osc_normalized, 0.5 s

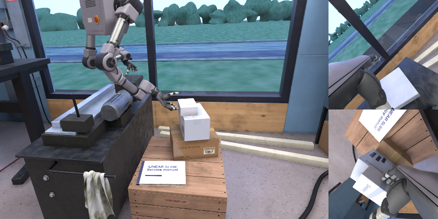R 219 -374 666, 77 -63 0, 0 1 -100, 88, tips 15 -5 124, 25 98 125, 5 98 125, -15 99 121, -38 95 107. L 362 318 721, -7 -3 -100, -91 -41 8, 96, tips 15 37 107, 29 -132 105, 5 -132 107, -19 -132 103, -44 -122 86. Base. Camera -746 -1289 1143, 63 68 -37, 72 -69 -4

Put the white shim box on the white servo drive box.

[0.142, -0.116, -0.002, 0.000, 0.000, 0.000, -0.85, 0.000, 0.000, 0.000, 0.000, 0.000, 0.000, 0.000, 0.000, 0.000, 0.000, 0.000, 0.000, 0.000, 0.000, 0.000, 0.000, 0.000, 0.000, 0.000, 0.000, 0.000, -1.00, 0.000, 0.000, 0.000, 0.000, 0.000, 0.000, 0.000, 0.000, 0.000, 0.000, 0.000, 0.000, 0.000, 0.000, 0.000, 0.000, 0.000, 0.000]
